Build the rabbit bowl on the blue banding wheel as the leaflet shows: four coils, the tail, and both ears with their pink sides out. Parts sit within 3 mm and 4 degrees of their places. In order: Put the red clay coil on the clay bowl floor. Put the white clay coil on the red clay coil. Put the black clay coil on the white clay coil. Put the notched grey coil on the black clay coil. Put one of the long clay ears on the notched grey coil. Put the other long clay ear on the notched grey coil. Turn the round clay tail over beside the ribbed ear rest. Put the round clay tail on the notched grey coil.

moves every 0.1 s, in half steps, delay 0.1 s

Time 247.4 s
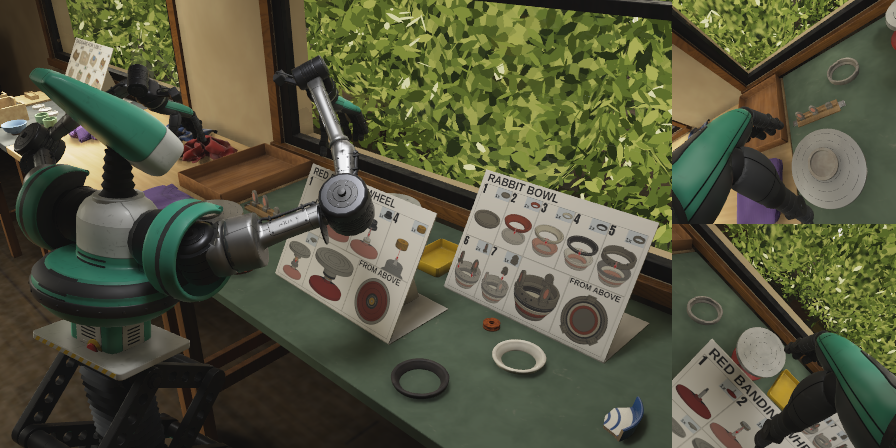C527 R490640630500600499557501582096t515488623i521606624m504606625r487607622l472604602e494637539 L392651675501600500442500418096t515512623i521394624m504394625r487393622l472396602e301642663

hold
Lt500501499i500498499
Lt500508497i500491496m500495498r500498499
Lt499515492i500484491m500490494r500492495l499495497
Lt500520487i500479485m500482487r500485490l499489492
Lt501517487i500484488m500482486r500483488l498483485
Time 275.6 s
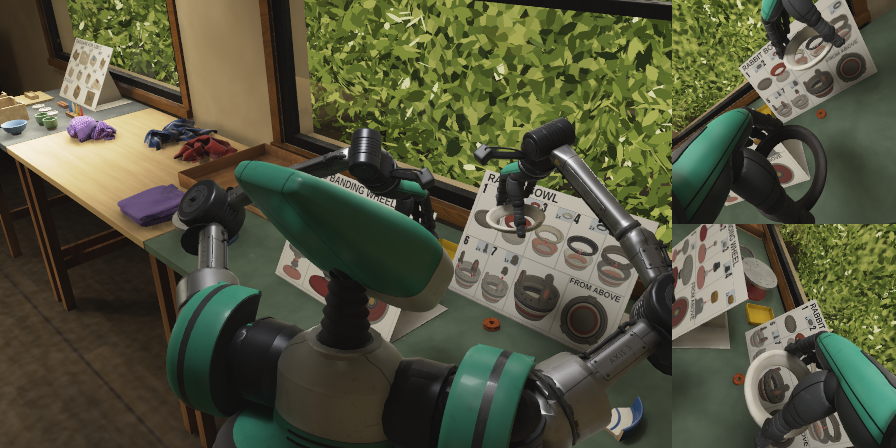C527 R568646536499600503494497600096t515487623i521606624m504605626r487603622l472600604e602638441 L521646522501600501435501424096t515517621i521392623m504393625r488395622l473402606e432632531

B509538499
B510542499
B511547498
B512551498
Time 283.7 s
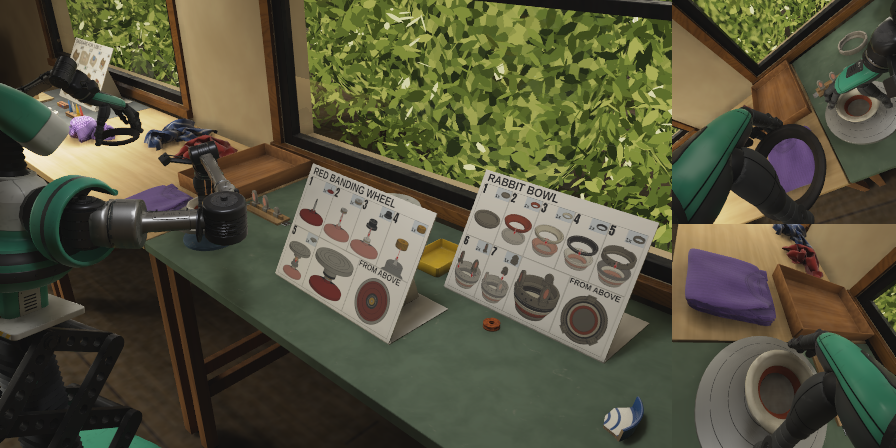C527 R392700687488599501491498600096t515478617i521615620m504616619r487617616l472613596e428661582 L345646687501600501430501428096t515516621i521391623m504392624r487395622l473402606e256633702

R500448500500504500500 L563556509
R500416500500512500500 L585574513500504500500
R500400500498520498500 L585574511
R498388500499526496500 L584572506502504498500
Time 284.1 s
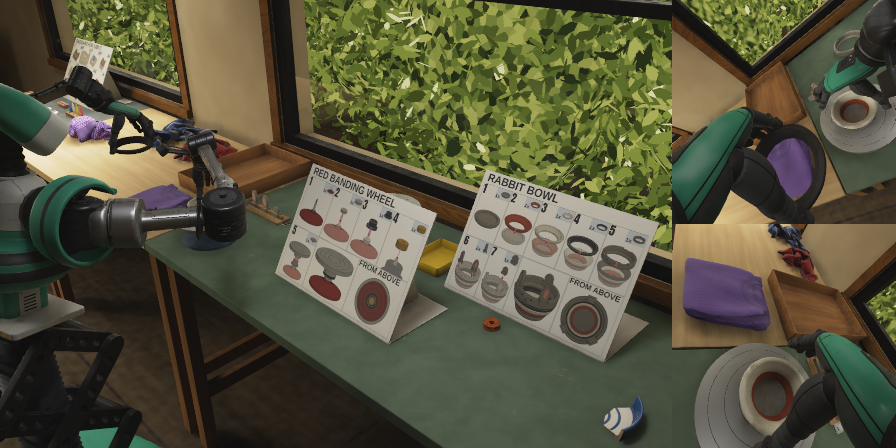C527 R393691687489599502494498600096t515478617i521615620m504616619r487617616l472614595e428658583 L355655689501600500429501429096t515516621i521391623m504392624r487395622l473402606e263636703

R496386499499526496500e496450526 L581572504502504498500e558522496
R498386498499526496500e491446527 L581572500e560522494
R503388496499526496500 L584574496500504498500e563526491
R513392496499528496500 L585574492500504498500e565528487
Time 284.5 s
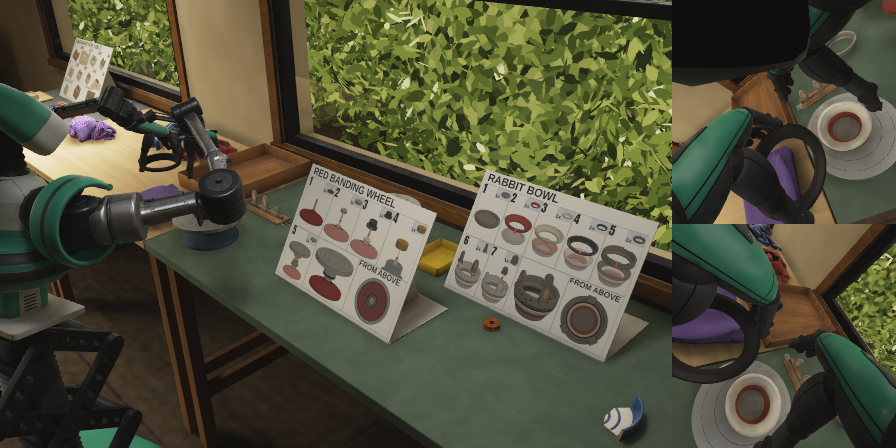C527 R392669687492600503512498599096t515478617i521615620m504616619r487617615l471614595e427649588 L372669690501600501428501431096t515516621i521391623m504392624r487395622l473402606e275640703

R524394492499526496500 L585574490502504498500
R543404487497526495500 L583572488502504498500
R564420481496526497500 L578568485
R586444474498526498500 L551542488500502498500
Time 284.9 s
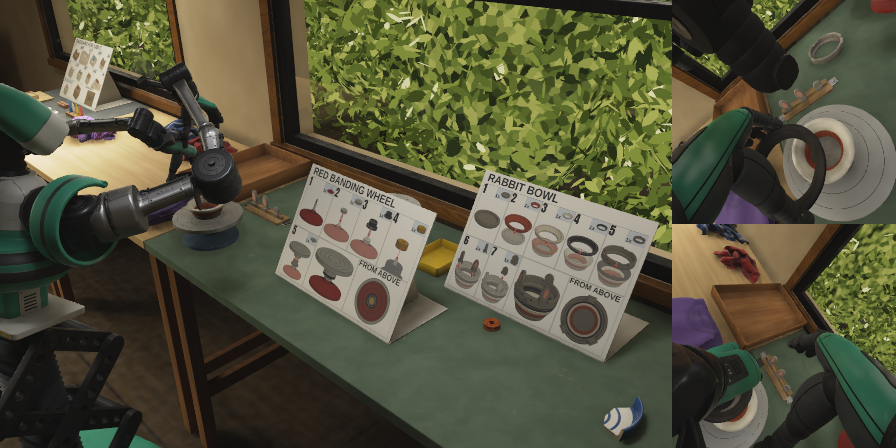C527 R397648686495600503530499595096t515478617i521615620m504616619r487617615l471614595e424639592 L389685688500600501426501433096t515516621i521391623m504392624r487395622l473402606e289646699

R597464470499526496500 L521516494
R603482469497526495500
R603492469497526495500 Lt498480503
R605500469497526495500
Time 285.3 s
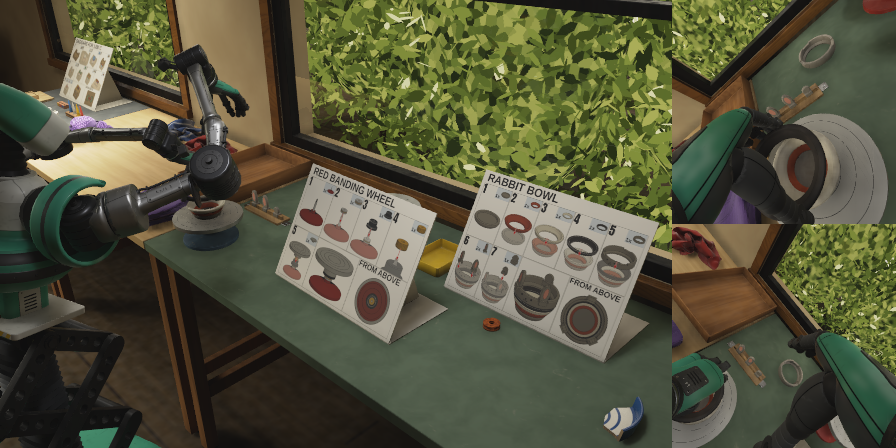C527 R416640681497600502547500588096t515478617i521616620m504616619r487617615l471614595e424637589 L395690686501600501425501434096t515516621i521391623m504392624r487395622l473402606e294649697

R598502470497526495500 L502500500
R564500481
R526500492498506498500
R502498498500502498500
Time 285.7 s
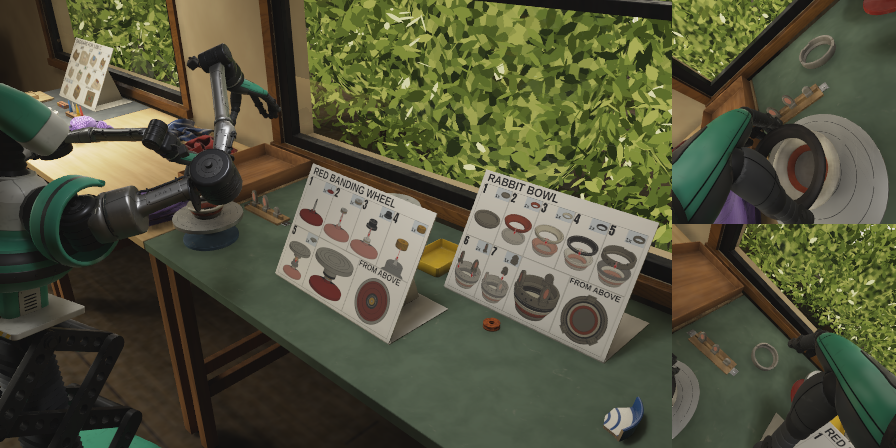C527 R435640676499600500560501580096t515478617i521616620m504616619r487617615l471614595e425638585 L396690687501600501425502434096t515515621i521391623m504391624r487394622l473402606e294649697

hold
hold
R498500500 L506514491501500496500
L513530486499500492500
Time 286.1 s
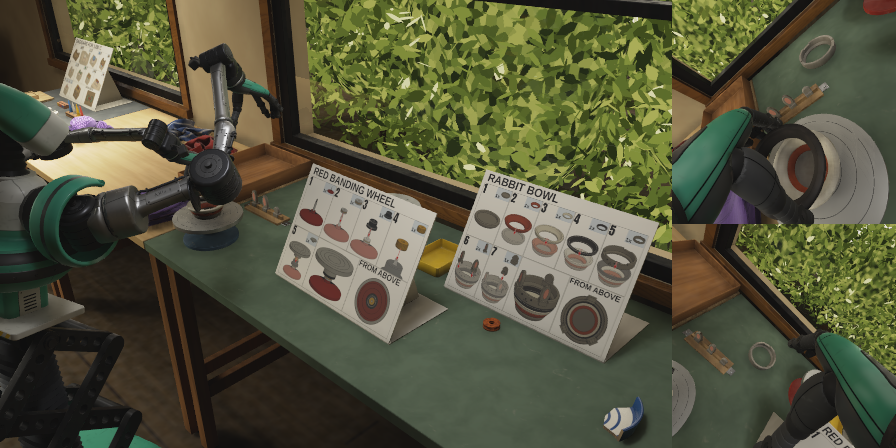C527 R435640676500600500561500579096t515478617i521616620m504616619r487617615l471614595e425638585 L395690687501600501425502434096t515515621i521391623m504391624r487394622l473402606e294649697

L510534488
L505526495t498486503i499508503m500507501r501505501
Lt499495501i500503501m500502500r500502500e500500500
L498504500t500501500i500499500m500499500r500499500
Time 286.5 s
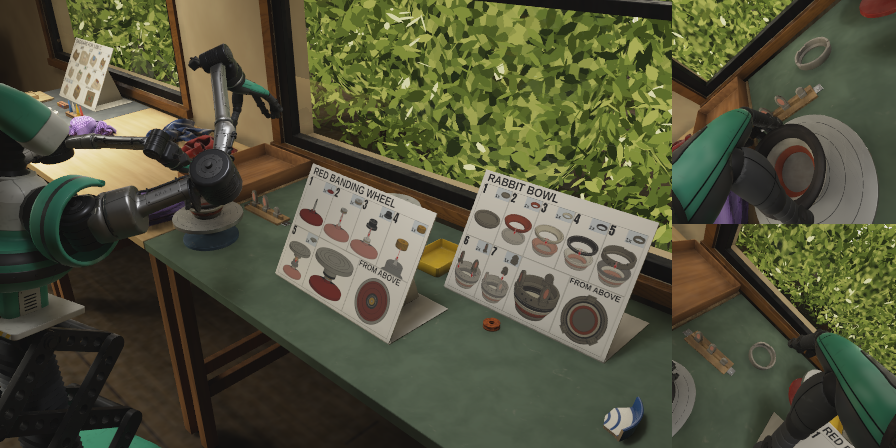C527 R435640676500600500561500579096t515478617i521616620m504616619r487617615l471614595e425638585 L397696685505600501425504434096t515515621i521391623m504391624r487394622l473402606e295653697

Lt500501499i500498499m500498499r500499499l500499499
Lt500502499i500497499m500498499r500498499l500498499
Lt500502498i500496498m500498498r500497499l500497498
Lt500504498i500492495m500494496r500493496l499493496
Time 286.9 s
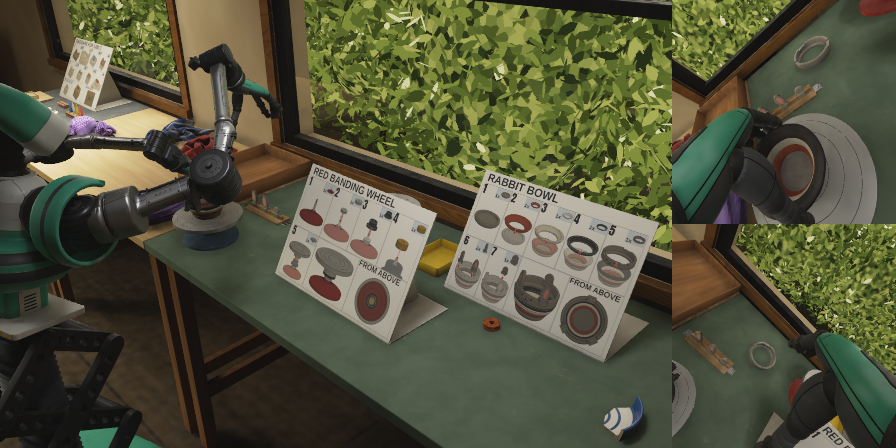C527 R435640676500600500561500579096t515478617i521616620m504616619r487617615l471614595e425638585 L397697685505600501425504434096t515518620i521389622m503389623r487392621l473403606e295652697

Lt503509495i500491494m500491494r500490493l499487492
Lt500507496i500491493r500490493l499483488
Lt498504497i500492494
Lt498501499i500495496
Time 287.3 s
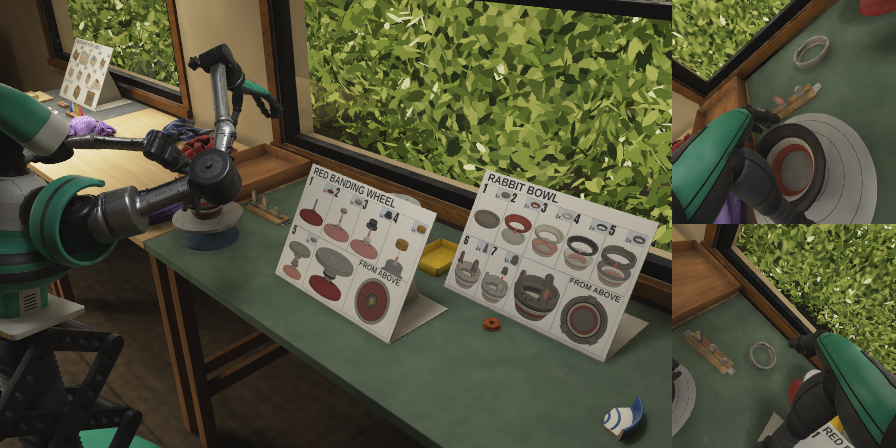C527 R435640676500600500561500579096t515478617i521616620m504616619r487617615l471614595e425638585 L397697685505600501425504434096t517526616i521382618m503381618r487382615l473392600e295652697

Li500500499l499494495
hold
hold
L500472500
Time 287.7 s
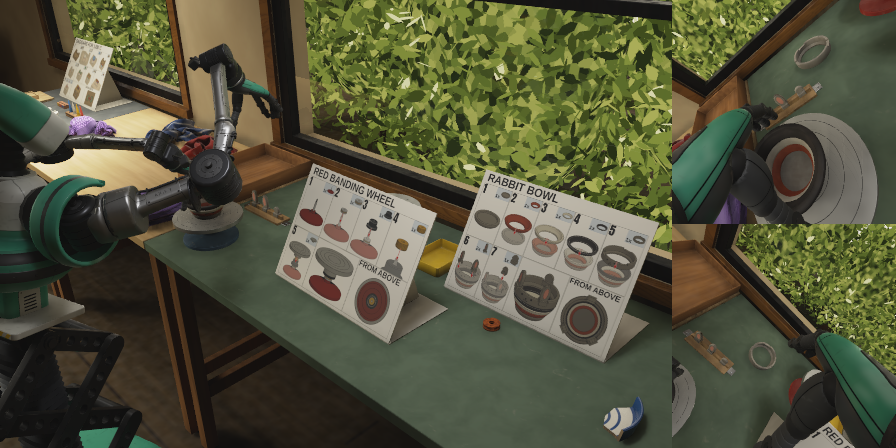C527 R435640676500600500561500579096t515478617i521616620m504616619r487617615l471614595e425638585 L397697685505600501425504434096t515527615i521380615m503380617r487379613l472384593e295652697

L500444498
L500416498
L500408498e503456492
L500402500e504452490
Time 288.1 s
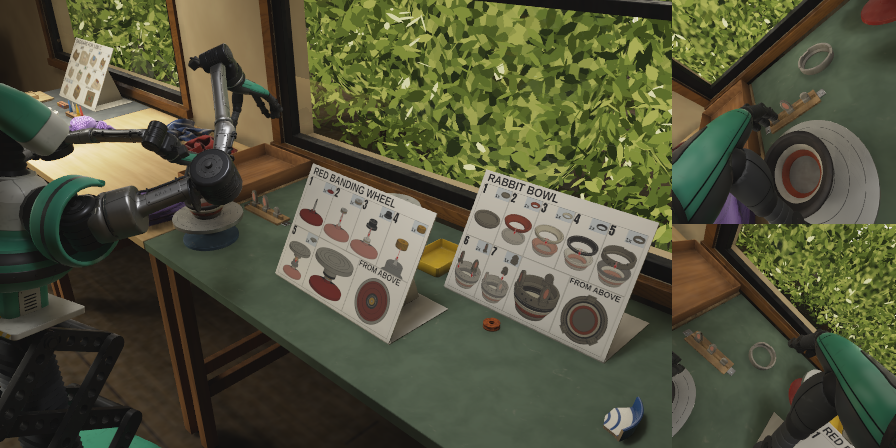C527 R435640676500600500561500579096t515478617i521616620m504616619r487617615l471614595e425638585 L397688684505600501425504434096t515527615i521380615m503380617r487379613l472383592e295649697

L500402500e504454489
L500402498e507456485
L500408498e505458485
L498438498
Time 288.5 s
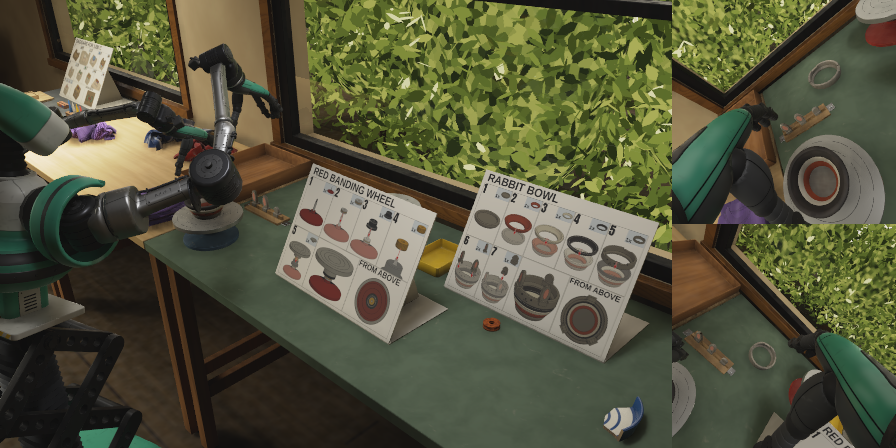C527 R435640676500600500561500579096t515478617i521616620m504616619r487617615l471614595e425638585 L397668685505600501425504434096t515527615i521380615m503380617r487379613l472383592e296639694

hold
hold
hold
L500500500
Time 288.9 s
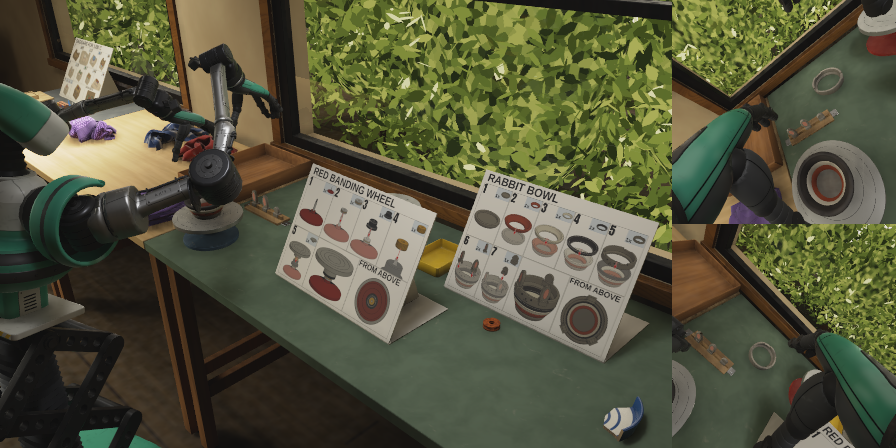C527 R435640676500600500561500579096t515478617i521616620m504616619r487617615l471614595e425638585 L397661684505600501425504434096t515527615i521380615m503380617r487379613l472383592e297636693

B501499498
B506495494
B512489488
B518483481
